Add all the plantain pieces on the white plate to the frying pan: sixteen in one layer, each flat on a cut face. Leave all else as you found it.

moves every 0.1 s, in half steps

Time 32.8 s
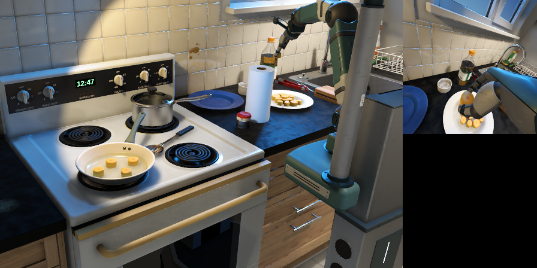C526 R590619723463592513532499595020t515522624i515569625m507545564e617560602

R417452439499484501500
R414464434497484500500
R414476431497482500500
R413488429500482500500
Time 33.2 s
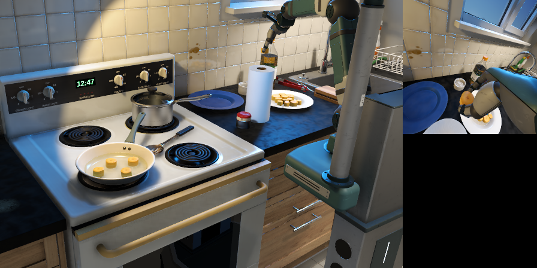C526 R573613709462592508520499598020t515522624i515569625m507545564e614555592

R413498427500482500500
R412506424500482500500
R412512424500480500500
R412516424500480500500
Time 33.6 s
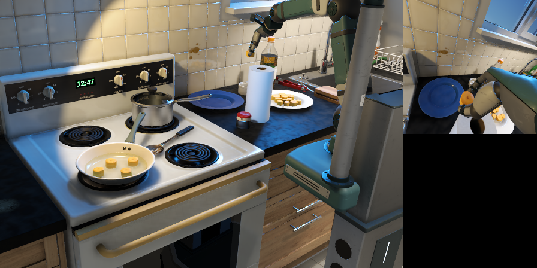C526 R555614693461592503506499600020t515522624i515569625m507545564e612551583

R415520424497480500500
R415520424497480500500
R415522424499480501500
R415522424500478500500
